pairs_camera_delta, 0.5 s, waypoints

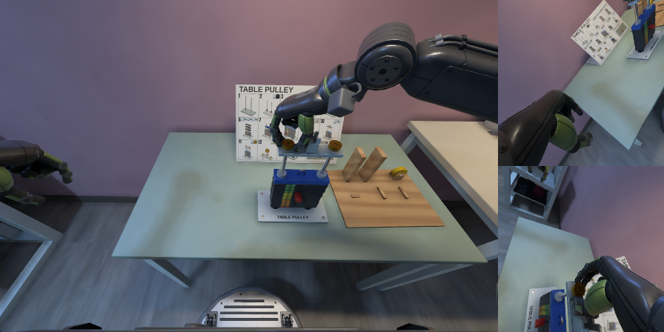R 91 -53 431, 0 66 75, -83 -42 38, 24, tips 15 25 124, 23 65 125, 6 64 125, -10 40 66, -22 39 60. L -396 44 373, 1 66 75, -43 68 -59, 23, tips 15 -20 125, 15 -74 125, 6 -43 74, -10 -40 66, -21 -39 60. Base. Head 0 49. Camera 585, 0 -66 -75

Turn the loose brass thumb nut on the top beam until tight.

R: position x=-1 y=+0 z=-1 rotation rx=+0.1 ry=+36.1 rz=+41.3 grip=-20 thumb thumb_x=+3 thumb_y=+29 thumb_z=-9 index index_x=-1 index_y=-14 index_z=-4 middle middle_x=-1 middle_y=-13 middle_z=-6 ring ring_x=+0 ring_y=+0 ring_z=-6 little little_x=+1 little_y=+0 little_z=-4 | L: position x=+0 y=+0 z=+0 rotation rx=+0.0 ry=-0.2 rz=+0.2 grip=-1 thumb thumb_x=+0 thumb_y=+0 thumb_z=+0 index index_x=+0 index_y=-1 index_z=+0 middle middle_x=+0 middle_y=+0 middle_z=+0 ring ring_x=+0 ring_y=+0 ring_z=-1 little little_x=+0 little_y=+0 little_z=+0 | base forward=+0 left=+0 turn_left=+0.0 | head pan=+0.2 tilt=-0.3
